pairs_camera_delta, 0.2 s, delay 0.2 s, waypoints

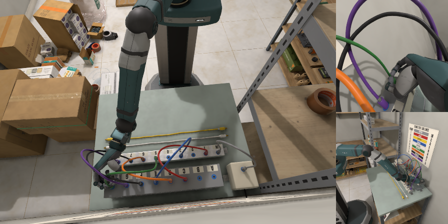R -206 270 652, 30 94 -15, -95 29 -12, 0, tips 19 37 106, 20 54 108, 7 45 62. Base. Camera 827, -3 -44 -90

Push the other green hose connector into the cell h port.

position x=+1 y=+5 z=+15 rotation rx=+0.7 ry=+0.2 rz=-0.1 grip=+1 thumb thumb_x=+0 thumb_y=+14 thumb_z=-7 index index_x=+2 index_y=-13 index_z=-8 middle middle_x=+0 middle_y=+0 middle_z=+0
